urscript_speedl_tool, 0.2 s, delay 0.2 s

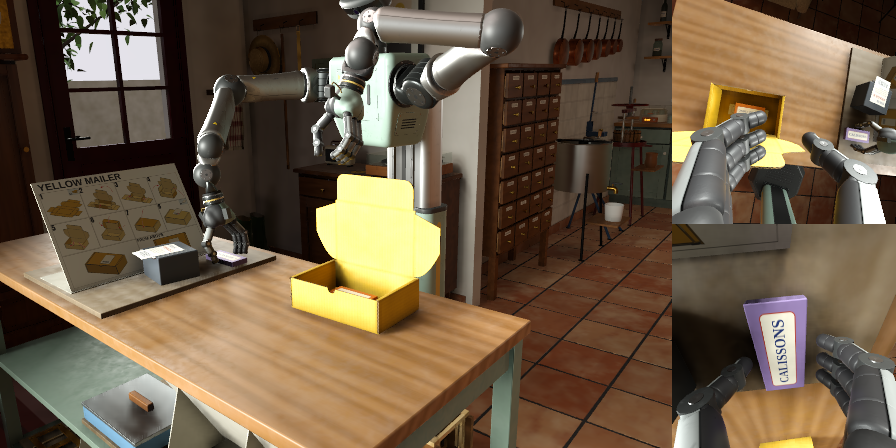R -327 472 1522, 19 98 -9, 66 -6 75, 74, tips 0 -46 145, 23 44 146, 0 45 146, -23 45 146. L -18 155 1261, -34 91 -24, -81 -15 57, 40, tips 0 30 145, 23 -28 147, 0 -28 146, -23 -28 146. Base. Camera 510, -1 25 97, 100 3 0

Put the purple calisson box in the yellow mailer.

speedl(in_tool([0.001, 0.001, 0.002, 0.00, 0.00, 0.00]), a=5) # right
rq_move(106) # right
set_thumb([0.000, 0.000, 0.000]) # right
set_index([0.000, -0.005, 0.000]) # right
set_middle([0.000, 0.000, 0.000]) # right
set_ring([0.000, 0.000, 0.000]) # right
speedl(in_tool([0.000, 0.000, 0.000, 0.00, 0.00, 0.00]), a=5) # left
rq_move(173) # left
set_thumb([0.000, 0.000, 0.000]) # left
set_index([0.000, 0.000, 0.000]) # left
set_middle([0.000, 0.000, 0.000]) # left
set_ring([0.000, 0.000, 0.000]) # left
set_base([0.000, 0.000, 0.00])
